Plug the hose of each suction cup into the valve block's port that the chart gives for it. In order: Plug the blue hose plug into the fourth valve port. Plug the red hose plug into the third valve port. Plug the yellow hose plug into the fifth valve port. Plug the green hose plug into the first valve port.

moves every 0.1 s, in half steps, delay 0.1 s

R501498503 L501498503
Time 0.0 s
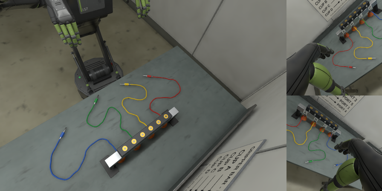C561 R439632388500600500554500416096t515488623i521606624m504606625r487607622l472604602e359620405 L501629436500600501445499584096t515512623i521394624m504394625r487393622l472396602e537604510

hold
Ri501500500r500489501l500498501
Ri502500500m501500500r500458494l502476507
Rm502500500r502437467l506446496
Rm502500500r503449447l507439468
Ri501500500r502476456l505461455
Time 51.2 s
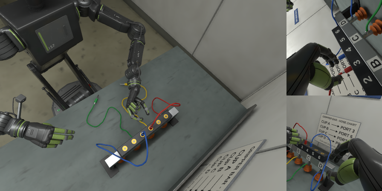C561 R444675297570571512568439461026t515526625i524567625m507567625r490540566l479539559e320650315 L519684327570514430570499571026t515474624i523433625m507432625r490459565l479461559e508674450

L465492558513486530500r500501501
L472494554512486531500
L474496553510484530500
L476498553512484531500
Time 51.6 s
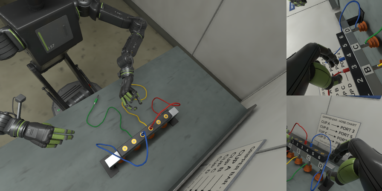C561 R444675298570571511568439460026t515526625i524567625m507567625r490540566l479539559e320650315 L512684339572536440562508578025t515473625i523433625m507433625r490460566l479461559e510672459

L481502554512484531500
L482502552512486531500
L483506554512486531500
L485506552510484530500
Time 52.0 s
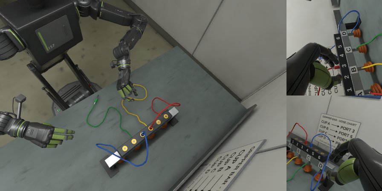C561 R444675298570571512568439461026t515526625i524567625m507567625r490540566l479539559e320650315 L507685351567557452550514586025t515473625i523433625m507433625r490460566l479461559e510670464

L488510552512484531500
L489512554512486531500
L491514555510486530500
L492518557513484530500
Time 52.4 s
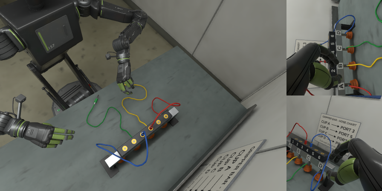C561 R444675297570571512568439460026t515526625i524567625m507567625r490540566l479539559e320650315 L504689363556575465536516592025t515473625i523433625m507433625r490460566l479461559e511669470

L492518557513486530500
L492522557512486531500
L495526557512484531500
L496528558512484531500
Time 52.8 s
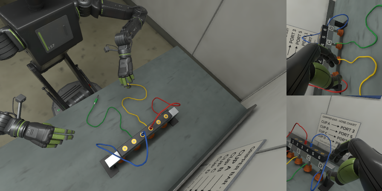C561 R444675298570571511568439461026t515526625i524567625m507567625r490540566l479539559e320650315 L502694375540589478521514597025t515473625i523433625m507433625r490460566l479461559e510668479

L496530558512486531500
L498536557512486531500
L499540555512486528500
L500546557512486528500
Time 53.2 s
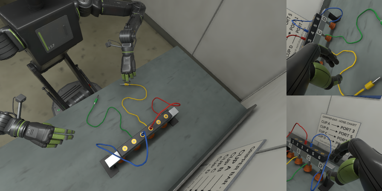C561 R444675298570571511568439461026t515526625i524567625m507567625r490540566l479539559e320650315 L500702388521597489508509599025t515473625i523433625m507433625r490460566l479461559e507668489

L500550554512486531500
L500552545510486527500
L500552534507488521500
L502544521506494514500
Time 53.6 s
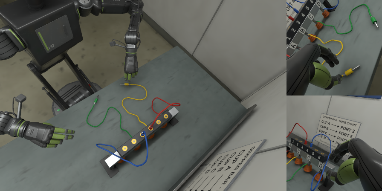C561 R444675298570571511568439461026t515526625i524567625m507567625r490540566l479539559e320650315 L499714399501600498496502600025t515473625i523433625m507433625r490460566l479461559e504668498

L502534513
L499518504
hold
L499498501
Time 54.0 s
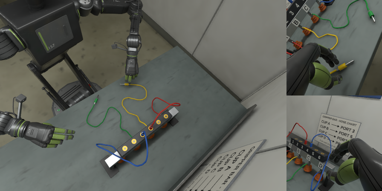C561 R444675298570571511568439461026t515526625i524567625m507567625r490540566l479539559e320650314 L499720401496600500494500600025t515473625i523433625m507433625r490460566l479461559e503670500

hold
hold
L503506491
L507514482
L507526479
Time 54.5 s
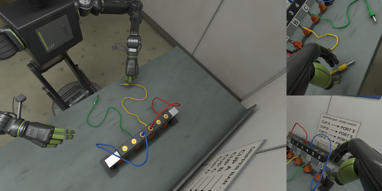C561 R444675298570571511568439461026t515526625i524567625m507567625r490540566l479539559e320650314 L500721399496600500494500600025t515473625i523433625m507433625r490460566l479461559e503670499

L507532482500502500500
L503532489
L500526500
L499520501
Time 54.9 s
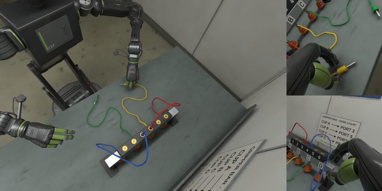C561 R444675298570571511568439460026t515526625i524567625m507567625r490540566l479539559e320650314 L501728396496600500495499600025t515473625i523433625m507433625r490460566l479461559e504674495

L499514501
L499508501
hold
hold
L500500503t500495500i500503500m500505500
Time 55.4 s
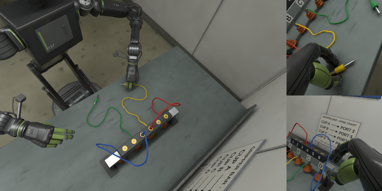C561 R444675298570571511568439461026t515526625i524567625m507567625r490540566l479539559e320650314 L501731396496600500495500600025t515473625i523433625m507433625r490460566l479461559e503676494

L500498503
Lt500494499i500503500
Lt500495499i500503500m500505500
L500500503t500496500i500503500m500505500
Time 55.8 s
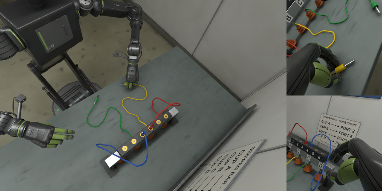C561 R444675298570571511568439460026t515526625i524567625m507567625r490540566l479539559e320650314 L501731396496600500495500600015t515468624i523437625m507438625r490460566l479461559e503676494

Li500504500
Lt500497500i500504500m500505500
Lt499500500i500499500m499500500
Lt500492497i500502499m499503498r500500499l500500499
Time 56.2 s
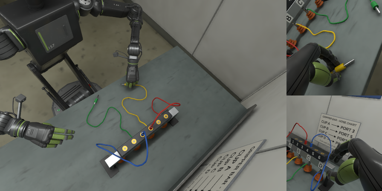C561 R444675298570571511568439461026t515526625i524567625m507567625r490540566l479539559e320650315 L501730396496600500495500600010t515466625i524439625m507443625r490460566l479461559e503676495

Lt501482494i499508497m499508496r500500497l501500497
Lt502478492i499511497m500511496
Lm500511496r500500497l501499497
Li498510497r500500497l501499497
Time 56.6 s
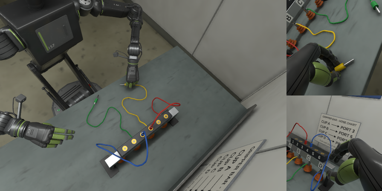C561 R444675298570571511568439460026t515526625i524567625m507567625r490540566l479539559e320650314 L501731396496600500495500600007t515464624i524440625m506443625r490460563l479461557e503676495

L497500503t502479492r500500497
L497498503r500500497l500500498
L499490501
L499476499499500499500r500499497l500500498
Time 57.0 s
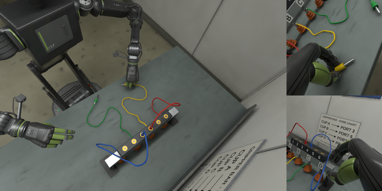C561 R444675298570571511568439461026t515526625i524567625m507567625r490540566l479539559e320650314 L501730396496600500495500600007t515464624i523440625m507443625r491460560l479460554e503676495

L499452493497502494500
L498432484496504487500
L496418470494508480500r499499499l500499499
L495414456493510473500e521480459
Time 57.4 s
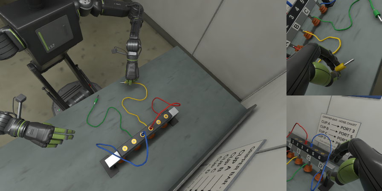C561 R444675298570571511568439461026t515526625i524567625m507567625r490540566l479539559e320650315 L501719393503600498497502600007t515464624i523440625m507443625r491459557l479460552e504673494

L494416446491510469500
L494422441491512466500i498511496r500499499l500499499
L497428438490512465500
L497434438488510466500
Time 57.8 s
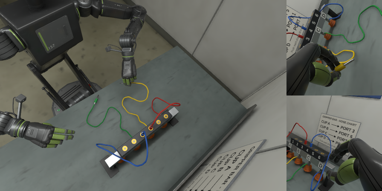C561 R444675297570571511568439460026t515526625i524567625m507567625r490540566l479539559e320650315 L502700378529595489509509599007t515464624i523440625m507443625r490458556l478458551e510669479

L497438435490510468500
L497444435490512468500
L497448432490512468500
L498450431488512466500
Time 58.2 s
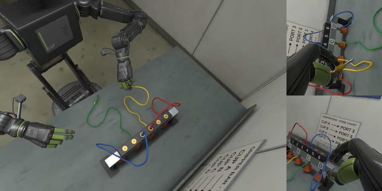C561 R444675297570571511568439460026t515526625i524567625m507567625r490540566l479539559e320651315 L502689365548586480518512598007t515464624i523440625m507443625r490458556l478458551e511667468

L498452431490512465500
L499456432490510468500
L501458431490510468500
L501460431488512466500e491480446
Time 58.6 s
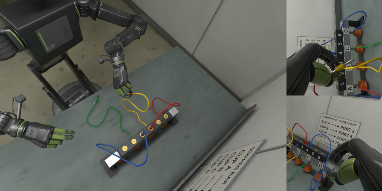C561 R444675297570571511568439460026t515526625i524567625m507567625r490540566l479539559e320651315 L503678348565570470529513595007t515464624i523440625m507443625r490458556l478458551e511664453

L499462429488512466500e490484451
L501466428488512466500
L501470428490512468500
L504470428490512468500
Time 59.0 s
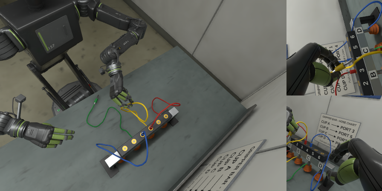C561 R444675297570571511568439461026t515526625i524567625m507567625r490540566l479539559e320650315 L504670331577549460541511591007t515464624i523440625m507443625r490458556l478458551e508661441

L505472429488512466500
L506476428488512466500
L508482426488512466500
L509488428490512468500
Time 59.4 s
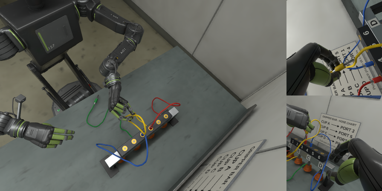C561 R444675297570571511568439460026t515526625i524567625m507567625r490540566l479539559e320650315 L506663312583522449551505586007t515464624i523440625m507443625r490458556l478458551e502660427

L509498436491510472500
L511504446491510477500
L512510462496506487500
L513514476499502496500
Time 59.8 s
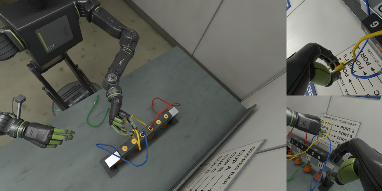C561 R444675297570571511568439460026t515526625i524567625m507567625r490540566l479539559e320650315 L508663300582506443557500582007t515464624i523440625m507443625r490458556l478458551e498662421

L507508490
L501502499
L500496503
hold
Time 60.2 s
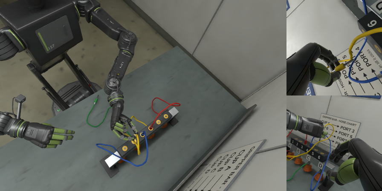C561 R444675297570571511568439461026t515526625i524567625m507567625r490540566l479539559e320650315 L509665297582505443557499582007t515464624i523440625m507443625r490458556l478458551e496664418

hold
hold
L503498508497510500500
L507498513496518499500
L510500515493524499500
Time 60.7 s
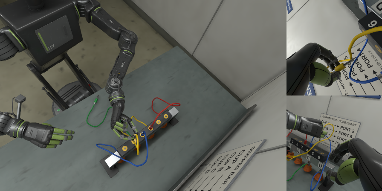C561 R443675297570571512568439460026t515526625i524567625m507567625r490540566l479539559e320650315 L509665297579505439561500579007t515464624i523440625m507443625r490458556l478458551e497664419

L507500513493526499500
L506502508493528499500
L504506507494526497500
L504516507494520497500
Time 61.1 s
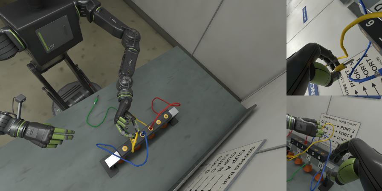C561 R444675297570571511568439461026t515526625i524567625m507567625r490540566l479539559e320650315 L510666299566500425575503566007t515464624i523440625m507443625r490458556l478458551e500665425

L501526507496514499500
L499536504
L500538503
L500534503
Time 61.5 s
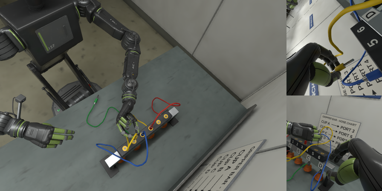C561 R444675297570571511568439461026t515526625i524567625m507567625r490540566l479539559e320650315 L511674299559498420580504559007t515464624i523440625m507443625r490458556l478458551e499673427

L500526503
L500514503
hold
hold
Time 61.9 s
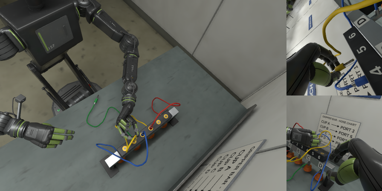C561 R444675297570571511568439461026t515526625i524567625m507567625r490540566l479539559e320650315 L511678299559498420580504559007t515464624i523440625m507443625r490458556l478458551e498676427

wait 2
L499502501
L499506501
L497510503
L499512504
L500512503
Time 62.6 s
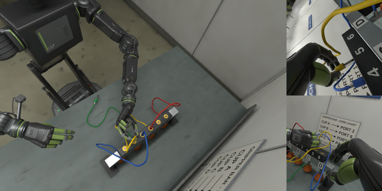C561 R444675297570571511568439460026t515526625i524567625m507567625r490540566l479539559e320650315 L510679299559498420580504559007t515464624i523440625m507443625r490458556l478458551e498678427

L500510503
hold
L500500503
hold
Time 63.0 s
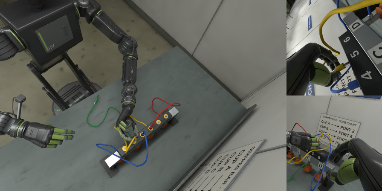C561 R444675297570571511568439461026t515526625i524567625m507567625r490540566l479539559e320650315 L511682299559498420580504559007t515464624i523440625m507443625r490458556l478458551e497680427

hold
hold
L499502504
L499508504
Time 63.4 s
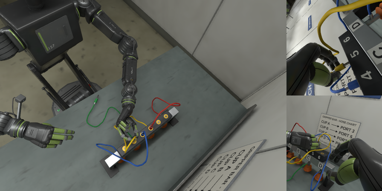C561 R444675297570571511568439461026t515526625i524567625m507567625r490540566l479539559e320650315 L511682299559498420580504559007t515464624i523440625m507443625r490458556l478458551e497680427

L500512503501500501500
L500516503
hold
L503512503
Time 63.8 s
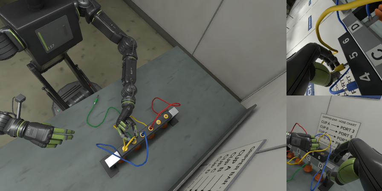C561 R443675298570571511568439461026t515526625i524567625m507567625r490540566l479539559e320650315 L510683299559498419581504559007t514464624i523440625m507443626r490458556l478458551e496681427

L501504501500500500500
hold
hold
hold
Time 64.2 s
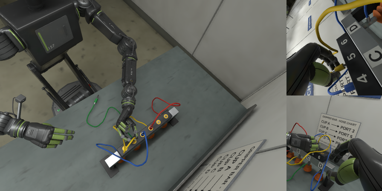C561 R444675297570571512568439460026t515526625i524567625m507567625r490540566l479539559e320650315 L510684299559498419581504559007t514464624i523440625m507443626r490458556l478458551e496681426

L503514506t504475490i499512496m499513494r500499500
L506524506t505469485i498515494m498516491
L507532504t505468485i498516494
L510540504t506468485m499517491
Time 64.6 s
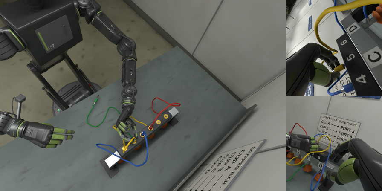C561 R443675298570571511568439461026t515526625i524567625m507567625r490540566l479539559e320650315 L510685299559497419581504559007t513464624i523441625m506443626r490457556l478458551e495683426

L510544504t508468485
L511544506
L510532504t509468485
hold
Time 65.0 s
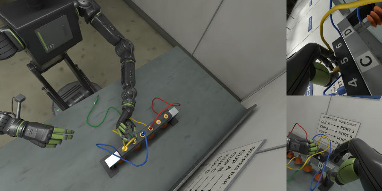C561 R443675298570570511568439461026t515526625i524567625m507567625r490540566l479539559e320650314 L510689299558497419581505558006t509463623i524441625m503443626r490457556l478458551e493686426

hold
hold
L510516504
L509506503
